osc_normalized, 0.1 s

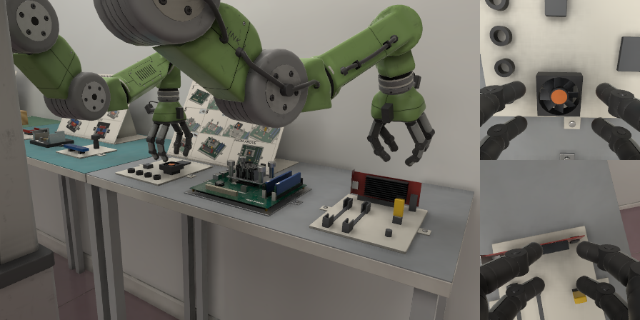R 569 -336 1020, 42 -7 -90, -17 -99 0, 30, tips 18 -23 147, 18 23 147, -18 23 147, -18 -23 147. L 492 261 944, 0 -1 -100, 100 0 0, 62, tips 19 39 146, 18 -39 146, -18 -39 147, -18 39 147. Base. Camera -232 -488 1192, 79 56 -25, 58 -82 1

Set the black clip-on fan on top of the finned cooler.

[0.000, 0.000, 0.000, 0.000, 0.000, 0.000, 0.53, 0.000, 0.000, 0.000, 0.000, 0.000, 0.000, 0.000, 0.000, 0.000, 0.000, 0.000, 0.000, -0.004, -0.004, -0.023, 0.007, 0.003, 0.010, 0.01, 0.000, 0.000, 0.000, 0.000, 0.000, 0.000, 0.000, 0.000, 0.000, 0.000, 0.000, 0.000, 0.000, 0.000, 0.000]
